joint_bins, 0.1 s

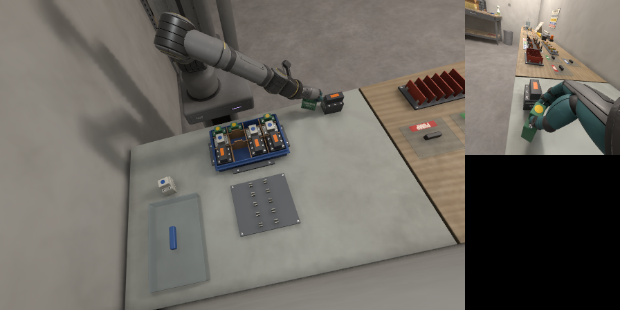R joints 8 40 62 125 27 2 -36, 245 391 93, -42 27 -87, 54 84 0, 23, tips 13 22 104, 17 57 105, 4 57 105. Torso joints 536. Base. Camera 781 102 773, -48 -6 -87, 19 97 -17

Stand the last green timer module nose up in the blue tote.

148 119 143 130 129 143 127 25 128 128 128 128 128 128 128 128 128 128 128 128 128
